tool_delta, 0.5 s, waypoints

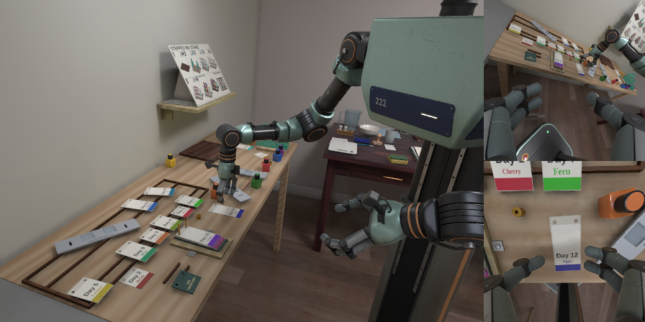R -30 558 983, -1 100 -1, 30 1 95, 55, tips 0 -37 135, 12 36 136, -12 36 136. L 214 364 551, -62 50 61, 42 -45 79, 67, tips 0 43 142, 12 -41 143, -12 -41 143. Base. Camera 615, 2 39 92, 100 -5 0

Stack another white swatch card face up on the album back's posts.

R499504530500500500501t500500500i500500500m500500500 L500498500500500500501t500500500i500500500m500500500 B500500500
